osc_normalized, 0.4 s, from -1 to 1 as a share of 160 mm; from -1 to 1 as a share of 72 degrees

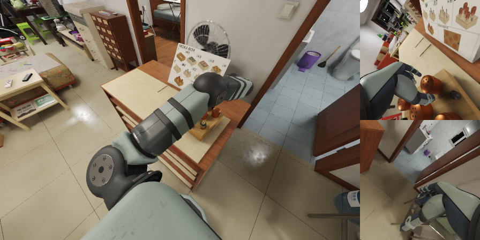R 345 -461 287, 1 0 -100, 100 -4 1, 81, tips 13 -10 103, 18 89 104, 3 90 105, -11 90 102. L 584 291 136, 0 -1 -100, 17 -99 1, 36, tips 12 -6 104, 13 -72 105, 6 -37 62, -8 -34 55. Base. Head 43 52. Camera 109 50 617, 45 42 -79, 68 -73 0

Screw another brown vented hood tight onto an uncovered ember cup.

[0.000, 0.000, 0.000, 0.000, 0.000, 0.000, -1.00, 0.000, 0.000, 0.000, 0.000, 0.000, 0.000, 0.000, 0.000, 0.000, 0.000, 0.000, 0.000, 0.007, 0.008, -0.053, 0.011, 0.001, 0.000, 0.25, -0.001, -0.034, 0.000, 0.000, 0.026, 0.000, 0.000, 0.000, 0.000, 0.000, 0.000, 0.000, 0.000, 0.000, 0.000, 0.000, 0.000]
